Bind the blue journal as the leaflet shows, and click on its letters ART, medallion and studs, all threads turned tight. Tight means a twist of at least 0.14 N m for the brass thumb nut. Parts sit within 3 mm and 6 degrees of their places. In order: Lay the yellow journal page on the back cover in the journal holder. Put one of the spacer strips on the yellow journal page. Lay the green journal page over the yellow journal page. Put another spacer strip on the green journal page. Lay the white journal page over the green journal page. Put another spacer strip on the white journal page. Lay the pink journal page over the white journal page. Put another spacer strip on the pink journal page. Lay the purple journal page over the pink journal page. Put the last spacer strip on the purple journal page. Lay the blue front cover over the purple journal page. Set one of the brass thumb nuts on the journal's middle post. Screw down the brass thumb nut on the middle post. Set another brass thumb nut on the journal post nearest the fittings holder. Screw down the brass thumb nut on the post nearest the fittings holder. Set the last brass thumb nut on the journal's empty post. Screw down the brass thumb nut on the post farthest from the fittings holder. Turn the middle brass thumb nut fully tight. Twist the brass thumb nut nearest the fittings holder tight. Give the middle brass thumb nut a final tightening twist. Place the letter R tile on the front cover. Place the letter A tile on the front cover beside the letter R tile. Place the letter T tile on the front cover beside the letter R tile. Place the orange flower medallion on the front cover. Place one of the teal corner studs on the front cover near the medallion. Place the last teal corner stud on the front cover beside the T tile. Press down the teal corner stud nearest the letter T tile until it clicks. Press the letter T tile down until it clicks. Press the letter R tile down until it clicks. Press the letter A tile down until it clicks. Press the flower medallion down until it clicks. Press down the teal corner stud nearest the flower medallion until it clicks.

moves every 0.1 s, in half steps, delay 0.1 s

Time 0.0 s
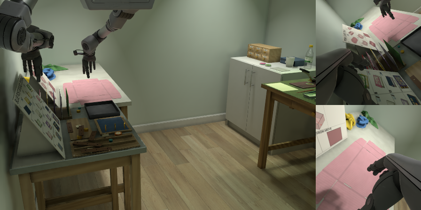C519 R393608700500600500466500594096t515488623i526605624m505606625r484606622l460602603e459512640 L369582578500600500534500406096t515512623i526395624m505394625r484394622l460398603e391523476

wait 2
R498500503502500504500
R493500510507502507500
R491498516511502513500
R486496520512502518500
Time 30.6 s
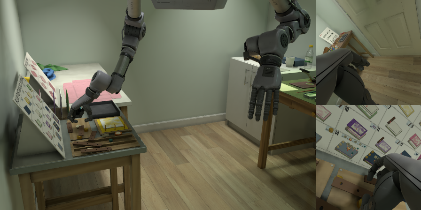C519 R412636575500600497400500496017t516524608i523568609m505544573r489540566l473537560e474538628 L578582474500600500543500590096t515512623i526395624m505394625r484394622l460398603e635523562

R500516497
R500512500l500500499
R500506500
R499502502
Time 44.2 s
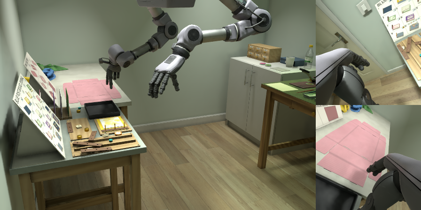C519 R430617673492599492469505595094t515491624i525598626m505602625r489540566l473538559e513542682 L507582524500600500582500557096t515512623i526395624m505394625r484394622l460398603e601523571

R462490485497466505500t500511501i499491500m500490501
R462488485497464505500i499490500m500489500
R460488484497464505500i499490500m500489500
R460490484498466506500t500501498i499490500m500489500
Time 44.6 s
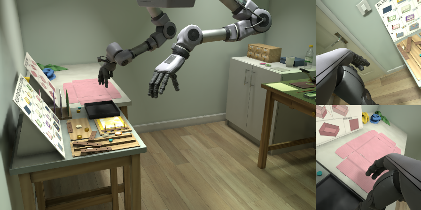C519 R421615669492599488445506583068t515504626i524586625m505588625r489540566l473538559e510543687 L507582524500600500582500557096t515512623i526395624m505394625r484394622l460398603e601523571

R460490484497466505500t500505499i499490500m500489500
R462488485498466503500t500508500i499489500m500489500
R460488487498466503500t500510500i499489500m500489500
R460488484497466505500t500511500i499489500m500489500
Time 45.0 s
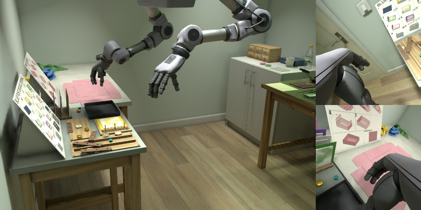C519 R413612666493599485425505566048t515510625i523572625m505574625r489540566l473538559e505543693 L507582524500600500582500557096t515512623i526395624m505394625r484394622l460398603e601523571

R460488484497466505500t500511500i499495500m500489500
R460490484498466503500t500511500i499495500m500495500
R460490484497464505500t500511500m500497500
R460488484497466505500i500499500
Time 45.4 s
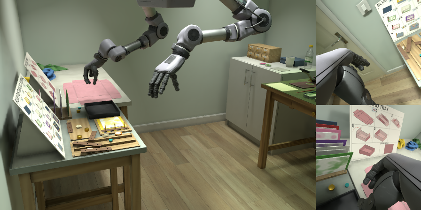C519 R403610661494598480409503541023t515525625i522563626m505563626r489540566l473538559e498543700 L507582524500600500582500557096t515512623i526395624m505394625r484394622l460398603e601523571

R460488487498466503500t500504499i500496499m500496499r500500499
R459488485498466503500t500501500i500499500m500499500r500499500
R462490485498466506500t500501500r500500501
R462490485497466505500t500505499i500499499m500499499r500500499
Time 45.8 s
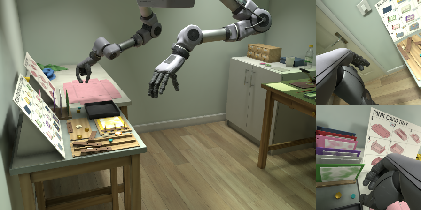C519 R395608659497597478402501520017t515529624i522561625m505561625r489540566l473538559e488542707 L507582524500600500582500557096t515512623i526395624m505394625r484394622l460398603e601523571

R460488484498466503500t500503500i500501500m500501500r500501500
R459488485498466503500i500501500
R460490484497466505500r500500501
R459488485497466505500
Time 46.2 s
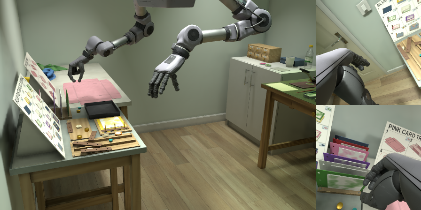C519 R387605655500597475400499494015t515532624i522562625m505562625r489541566l473538559e476540714 L507582524500600500582500557096t515512623i526395624m505394625r484394622l460398603e601523571

R460488484498466503500
R460490484498466503500
R472492488498476503500
R485494494499486502500
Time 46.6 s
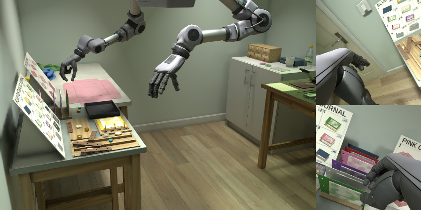C519 R378603651504597474405495469015t515532624i522562625m505562625r489540566l473538559e464537717 L507582524500600500582500557096t515512623i526395624m505394625r484394622l460398603e601523571

hold
hold
R500500500
hold
hold
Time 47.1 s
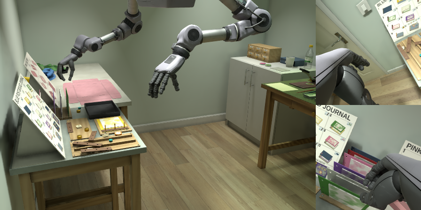C519 R377603651504596474406495466015t515532624i522562625m505562625r489540566l473538559e463537718 L507582524500600500582500557096t515512623i526395624m505394625r484394622l460398603e601523572

hold
R501502498
hold
hold
hold
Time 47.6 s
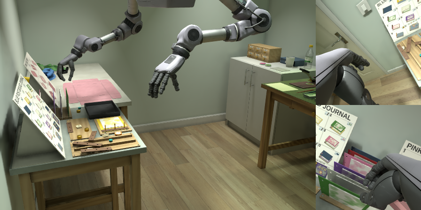C519 R377603651504596474406495466015t515532624i522562625m505562625r489540566l473538559e463537717 L507582524500600500582500557096t515512623i526395624m505394625r484394622l460398603e601523572

R497524500499500502500
R493548500
R494556498
R493550500499498502500
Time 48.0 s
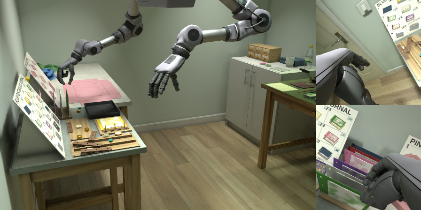C519 R376612651504596473406494465015t515532624i522562625m505562625r489540566l473538559e465542712 L507582524500600500582500557096t515512623i526395624m505394625r484394622l460398603e601523572

R494548501
R497540500
R498528499
R500518500
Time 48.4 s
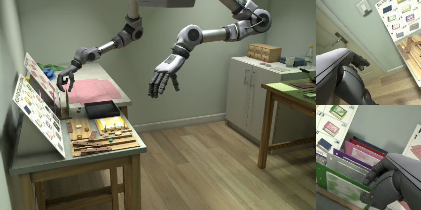C519 R375620651503596473407493465015t515532624i522562625m505562625r489540566l473538559e465546706 L507581524500600500582500557096t515512623i526395624m505394625r484394622l460398603e601523572

hold
hold
hold
Rt500504500i500497500m500497500
Rt500505500i500495500m500495500
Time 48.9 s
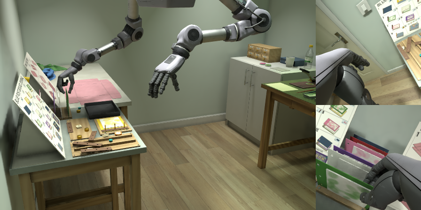C519 R375621651503596473407493465015t515532624i522562625m505562625r489540566l473538559e465546705 L507582524500600500582500557096t515512623i526395624m505394625r484394622l460398603e601523572

Rt500505500m500495500
Rt500505500i500495500m500495500
Rt500505500i500495500m500495500
Rt500505500i500495500m500495500
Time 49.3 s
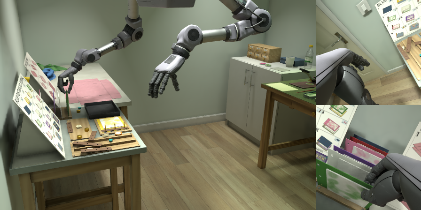C519 R375621651503596473407493465002t515538625i521556626m505555626r489540566l473538559e465546705 L507582524500600500582500557096t515512623i526395624m505394625r484394622l460398603e601523572

Rt500505498i500498499m500498499
Rt502515494i500494497m500494496r500500498l500500499
Rt503524489i499490495m500490493r500500497l500500497
Rt503525488i499487494m500488493r500500497
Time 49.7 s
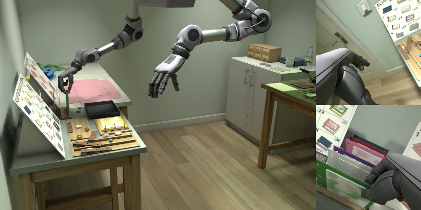C519 R375621651503596473407493465000t515540624i521555625m505555625r489540565l473538558e465546705 L507582524500600500582500557096t515512623i526395624m505394625r484394622l460398603e601523572

Rt503524489i499487495r500500497l500500498
Rr500500497l500500498
Rr500500497l500500498
Rr500500497l500500498
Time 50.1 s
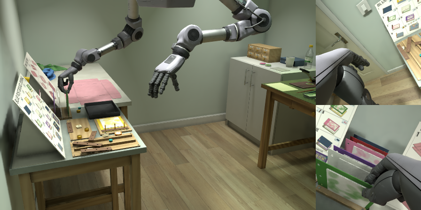C519 R375621651503596473407493465000t515541624i521554625m505554625r489540561l473538555e465546705 L507582524500600500582500557096t515512623i526395624m505394625r484394622l460398603e601523572

hold
R500494500r500501497l500501498
R500482500500502500500
R502464501
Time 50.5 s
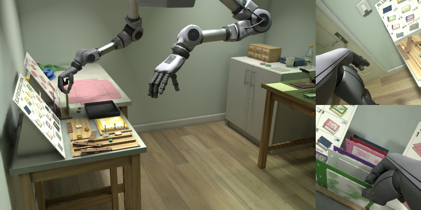C519 R375620651503596473407493465000t515541624i521554625m505554625r488541558l473539553e465546706 L507582524500600500582500557096t515512623i526395624m505394625r484394622l460398603e601523571

R503444502501500498500r500501499l500501499
R505426503501500498500
R503414502
R505408503
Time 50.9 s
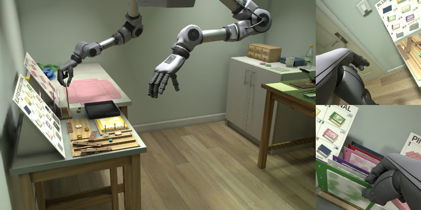C519 R376606651503596474406494466000t515541624i521555625m505554625r488542556l472540552e463538717 L507582524500600500582500557096t515512623i526395624m505394625r484394622l460398603e601523571

R505408503
R504422501
R503444500
R501470498
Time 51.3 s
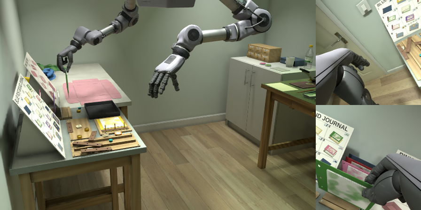C519 R377588652503596474406494466000t515541624i521555625m505554625r488542556l472540551e454522730 L507582524500600500582500557096t515512623i526395624m505394625r484394622l460398603e601523571

hold
hold
hold
R499500502
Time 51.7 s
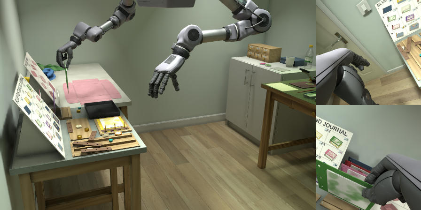C519 R377586651504596473406494466000t515541624i521555625m505554625r488542556l472540551e453520731 L507582524500600500582500557096t515512623i526395624m505394625r484394622l460398603e601523571

hold
hold
R522510511502504487500
R544522521504510471500
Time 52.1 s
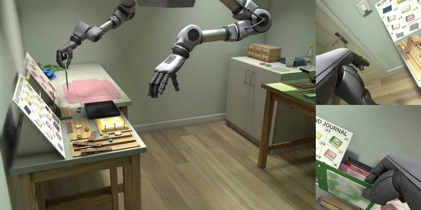C519 R379587652507596474406498467000t515541624i521555625m505554625r488542556l472540551e452518732 L507581524500600500582500557096t515512623i526395624m505394625r484394622l460398603e601523572

R561532531506516457500
R571536535506516450500
R556528528505512462500
R534518517503508475500
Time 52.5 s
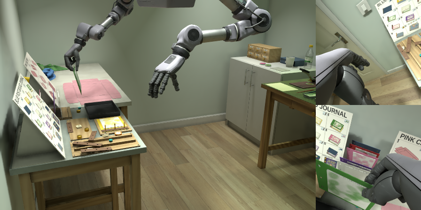C519 R392593659531592475406525476000t515541624i521555625m505554625r488542556l472540551e448509736 L507582524500600500582500557096t515512623i526395624m505394625r484394622l460398603e601523571

R517508507t504523490i499486494m500489495r500501499l500501499
hold
hold
hold
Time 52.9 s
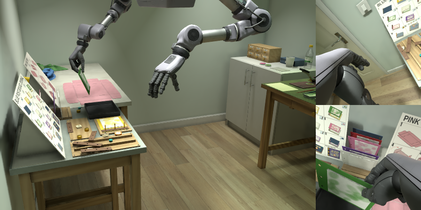C519 R395594660537589475408532479000t515541624i521554625m505554625r488543555l472541551e447508736 L507582524500600500582500557096t515512623i526395624m505394625r484394622l460398603e601523571

B501502504
B504507514
B508514528
B511520542
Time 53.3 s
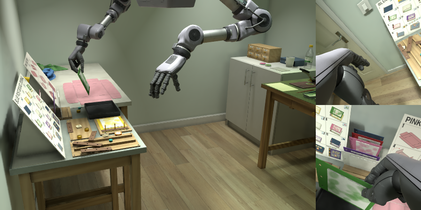C519 R394594652538589477409532475000t515540624i521554625m505554625r488543555l472541551e442508730 L511582521500600500580500560096t515512623i526395624m505394625r484394622l460398603e603523572

B514526554
B516531563
B518534569
B518535572
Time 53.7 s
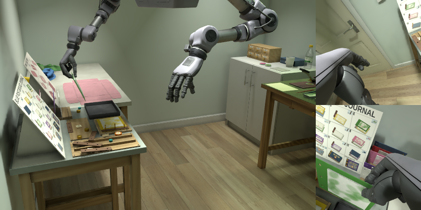C519 R392594622541589483414532461000t515540624i521554625m505554625r488543555l472541551e425508702 L528581511500600500569500572096t515512623i526395624m505394625r484394622l460398603e612523576

B518535573
B517533568
B516530562
B514525553
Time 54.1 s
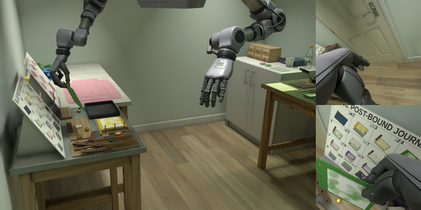C519 R398594577544589493425533442000t515540624i521554625m505554625r488543555l472541551e413508667 L556581500500600500551500586096t515512623i526395624m505394625r484394622l460398603e622523583

B511520543
B508514529
B504507514
hold
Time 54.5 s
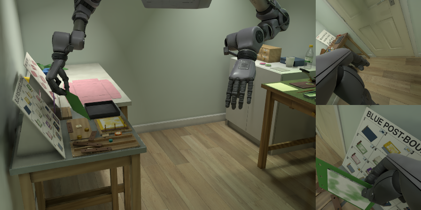C519 R403594559545589497431532435000t515540624i521554625m505554625r488543555l472541551e409508651 L568581498500600500542500591096t515512623i526395624m505394625r484394622l460398603e626523586

hold
hold
hold
hold
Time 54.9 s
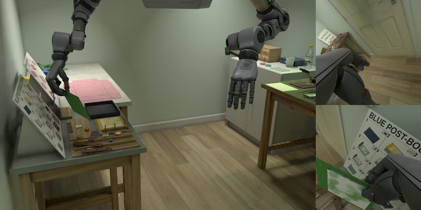C519 R403594560545589497431532435000t515540624i521554625m505554625r488543555l472541551e409508651 L568582498500600500542500591096t515512623i526395624m505394625r484394622l460398603e625523586

R514512522509506487500
R531528546521512473500
R545540568531516460500
R555548581536520452500
